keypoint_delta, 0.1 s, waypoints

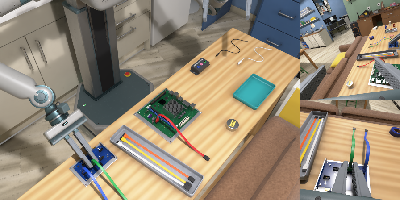R -178 792 393, 57 63 -53, -69 0 -73, 13. L 266 505 792, -17 31 -94, -94 23 24, 128. Camera 832, 1 77 64, 100 -2 0

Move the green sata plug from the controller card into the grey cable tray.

R500485500490500491508500509 L500500500500500499500500499
